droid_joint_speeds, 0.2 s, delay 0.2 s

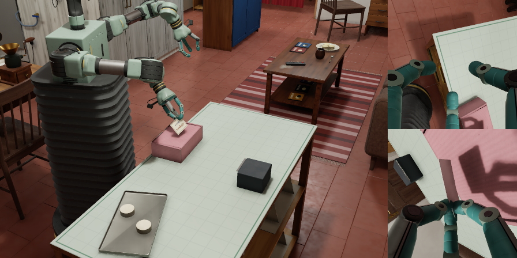R joints 90 2 -118 113 98 -128 62, 484 -42 149, 62 -35 -70, -2 89 -46, 0, tips 0 -7 146, 4 5 146, -6 1 146. L joints 102 66 -86 127 -142 114 22, 475 344 334, 45 13 -88, 89 -4 45, 50, tips 0 33 146, 29 -16 147, -29 -17 147. Torso joints 414. Base. Camera 875 -1741 1097, -16 85 -50, 98 18 -1

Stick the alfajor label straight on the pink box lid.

[0.00, -0.01, 0.00, 0.00, 0.01, 0.00, 0.01, 0.94, 0.000, 0.000, 0.000, 0.000, 0.000, 0.000, 0.000, 0.000, 0.000, 0.00, 0.01, 0.00, 0.00, 0.00, -0.01, 0.00, 0.64, 0.000, 0.000, 0.000, 0.000, 0.000, 0.000, 0.000, 0.000, 0.000, 0.000, 0.000, 0.000, 0.00]
